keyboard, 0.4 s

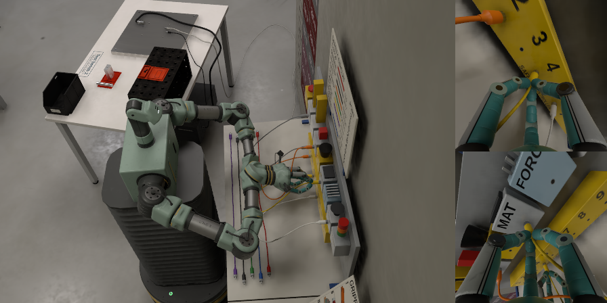R 162 1519 1018, 94 33 2, -33 95 -1, 3, tips 0 -8 144, 10 5 145, -8 3 145. L 158 1684 1162, 95 32 1, 32 -95 1, 3, tips 0 9 144, 9 -5 145, -9 -4 145. Base. Camera 2553, -8 78 62, 99 11 0

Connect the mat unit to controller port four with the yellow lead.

R> z28 thumb 0 -10 2 index 9 6 3 middle -10 6 3 L> z27 thumb 0 9 2 index 11 -6 3 middle -9 -5 3
